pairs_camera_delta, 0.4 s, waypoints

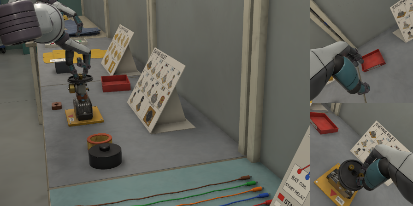R -319 -122 1751, 3 95 30, 85 -18 49, 4, tips 23 41 153, 24 75 155, 9 56 79. L -451 -366 2144, 3 95 32, -95 12 -28, 70, tips 21 -13 153, 34 -103 155, 9 -103 154. Base. Camera 628, -3 -95 -31

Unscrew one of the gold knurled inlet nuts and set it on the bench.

R: position x=+0 y=+1 z=+0 rotation rx=+0.1 ry=-31.2 rz=-9.6 grip=+2 thumb thumb_x=+0 thumb_y=-1 thumb_z=+0 index index_x=+0 index_y=+1 index_z=+0 middle middle_x=+0 middle_y=+0 middle_z=+0 | L: position x=+0 y=+0 z=+0 rotation rx=+0.1 ry=+0.0 rz=+0.1 grip=+1 thumb thumb_x=+0 thumb_y=+0 thumb_z=+0 index index_x=+0 index_y=+0 index_z=+0 middle middle_x=+0 middle_y=+0 middle_z=+0 | base forward=+0 left=+0 turn_left=+0.0
